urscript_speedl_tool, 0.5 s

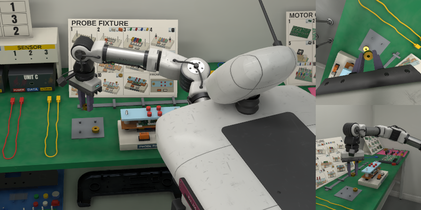R -211 1078 1442, 0 100 1, -78 0 63, 25. Camera 1205, 2 60 80, 100 -3 0

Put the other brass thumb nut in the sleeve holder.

speedl(in_tool([0.024, 0.031, 0.044, 0.01, 0.01, 0.64]), a=5)
rq_move(205)
